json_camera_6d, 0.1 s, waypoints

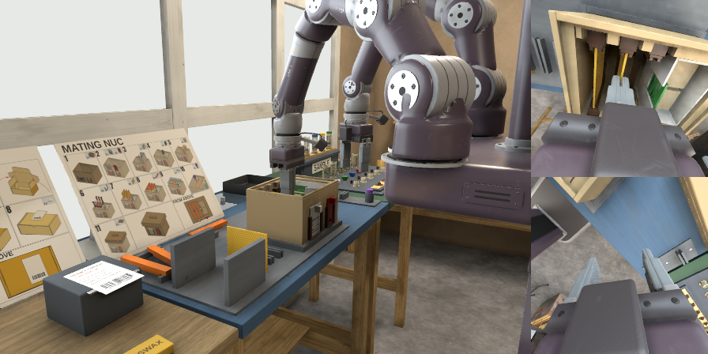R 259 -33 1188, 1 98 21, -47 -18 87, 70. L 57 43 1050, 1 98 21, 54 -18 82, 2. Base. Camera 379, -1 -98 -21
{"right": {"position": [0.259, -0.033, 1.188], "rotation": [-0.885, 0.107, -0.454, -0.466, -0.181, 0.866], "gripper": 0.070}, "left": {"position": [0.057, 0.043, 1.050], "rotation": [-0.842, -0.107, 0.528, 0.539, -0.180, 0.823], "gripper": 0.002}, "base": [0.000, 0.000, 0.000]}

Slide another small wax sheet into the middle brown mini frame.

{"right": {"position": [0.259, -0.033, 1.188], "rotation": [-0.880, 0.110, -0.461, -0.474, -0.181, 0.862], "gripper": 0.070}, "left": {"position": [0.057, 0.044, 1.050], "rotation": [-0.842, -0.107, 0.528, 0.539, -0.179, 0.823], "gripper": 0.012}, "base": [0.000, 0.000, -0.001]}
